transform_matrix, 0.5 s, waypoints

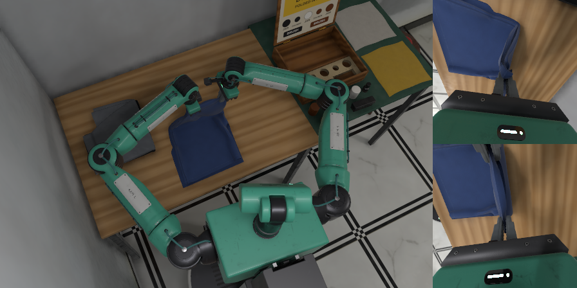R 641 -68 182, 7 19 -98, 99 11 9, 7. L 626 59 183, 10 -13 -99, 99 10 9, 7. Base. Camera -125 249 1559, 38 -15 -91, -32 -95 3
right matrix: -0.126 0.990 0.068 0.641 0.976 0.111 0.190 -0.068 0.180 0.090 -0.980 0.182; gripper: 0.007
left matrix: -0.091 0.991 0.100 0.626 0.987 0.104 -0.125 0.059 -0.134 0.087 -0.987 0.183; gripper: 0.007
base: 0.000 0.000 0.000

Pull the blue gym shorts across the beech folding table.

right matrix: -0.125 0.990 0.068 0.641 0.976 0.111 0.187 -0.069 0.177 0.089 -0.980 0.183
left matrix: -0.092 0.991 0.100 0.626 0.987 0.104 -0.121 0.060 -0.130 0.087 -0.988 0.183; gripper: 0.005
base: -0.023 -0.002 0.000
